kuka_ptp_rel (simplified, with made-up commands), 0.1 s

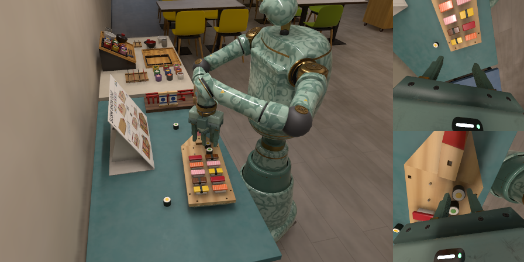R joints 70 11 -98 94 -145 97 125, 373 7 852, -1 -1 -100, -93 -38 1, 39. L joints 91 54 -77 99 133 -125 -40, 480 302 1091, 0 0 -100, -79 61 0, 69. Torso joints 376. Base. Camera 734 1101 1713, -22 -79 -57, -97 26 1

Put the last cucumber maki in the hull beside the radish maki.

R: PTP_REL {A1 1.59, A2 3.11, A3 0.65, A4 2.62, A5 1.14, A6 0.71, A7 -1.26}
R: GRIP(42.0)
